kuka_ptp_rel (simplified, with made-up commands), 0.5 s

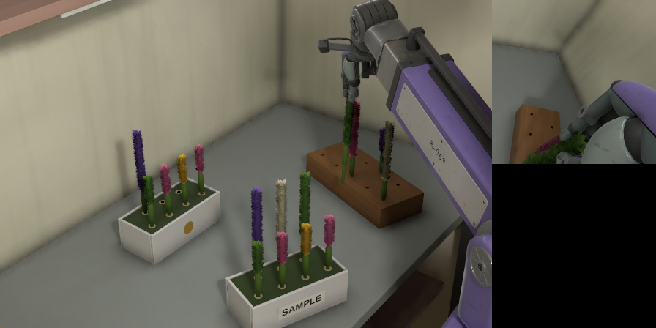R joints 34 107 45 -12 -71 18, 546 -363 288, 0 -1 -100, 61 -79 1, 8, tips 16 35 121, 23 60 122, 5 58 123, -8 29 65, -17 31 57. Torso joints 634. Camera -139 899 986, 52 -68 -52, -80 -59 -2

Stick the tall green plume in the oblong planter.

PTP_REL {A1 -12.13, A2 0.90, A3 19.1, A4 -5.45, A5 -3.29, A6 9.01}
GRIP(0.0)
SET_thumb({thumb_x -1.2, thumb_y 0.5, thumb_z 0.2})
SET_little({little_x 0.3, little_y 0.3, little_z -1.0})
